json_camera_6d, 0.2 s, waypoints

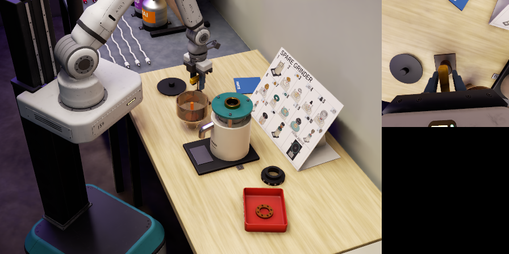R 26 -165 2132, 0 76 65, 67 48 -57, 34. Base. Camera 1343, 0 -76 -64
{"arm": {"position": [0.026, -0.165, 2.132], "rotation": [0.740, -0.438, 0.511, 0.672, 0.477, -0.566], "gripper": 0.034}, "base": [0.000, 0.000, 0.000]}

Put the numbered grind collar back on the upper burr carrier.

{"arm": {"position": [0.027, -0.177, 2.120], "rotation": [0.740, -0.437, 0.511, 0.672, 0.477, -0.566], "gripper": 0.034}, "base": [0.000, 0.000, 0.000]}
